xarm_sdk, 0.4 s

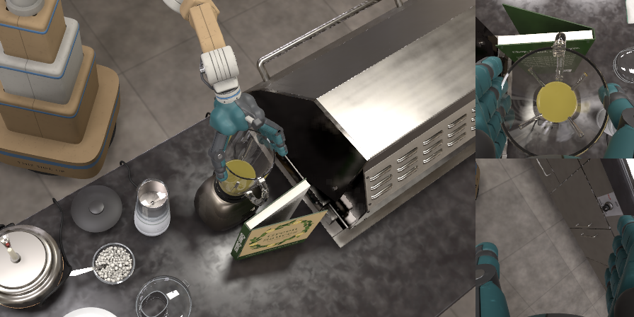R 654 -257 198, 23 40 -89, 93 18 32, 156, tips 0 -96 181, 43 93 184, 14 93 184, -14 93 184, -43 93 184. L 581 805 353, 40 42 -81, 71 -71 -1, 133, tips 0 79 182, 43 -80 184, 14 -80 184, -14 -80 184, -43 -79 184. Camera 1264 707 1739, -44 5 -90, -16 98 13
right.set_servo_cartesian([654.0, -256.7, 197.6, 159.9, -19.4, 108.2])
right.set_gripper_position(850)
right.move_thumb(0.0, -95.8, 180.6)
right.move_index(42.7, 92.9, 183.7)
right.move_middle(14.2, 92.9, 183.7)
right.move_ring(-14.2, 92.9, 183.7)
right.move_little(-42.7, 92.9, 183.7)
left.set_servo_cartesian([581.2, 805.1, 352.8, -179.0, -35.4, 44.6])
left.set_gripper_position(723)
left.move_thumb(0.0, 79.4, 181.8)
left.move_index(42.7, -79.5, 184.2)
left.move_middle(14.2, -79.5, 184.2)
left.move_ring(-14.2, -79.6, 184.2)
left.move_little(-42.7, -79.5, 184.2)

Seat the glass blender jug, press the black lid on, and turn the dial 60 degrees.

right.set_servo_cartesian([653.8, -257.1, 197.6, 159.9, -19.4, 108.2])
left.set_servo_cartesian([580.6, 804.5, 346.0, -179.0, -35.4, 44.6])
left.set_gripper_position(642)
left.move_thumb(0.0, 62.8, 184.7)
left.move_index(42.7, -71.1, 185.9)
left.move_middle(14.2, -70.2, 185.9)
left.move_ring(-14.2, -70.1, 185.9)
left.move_little(-42.7, -71.1, 185.9)
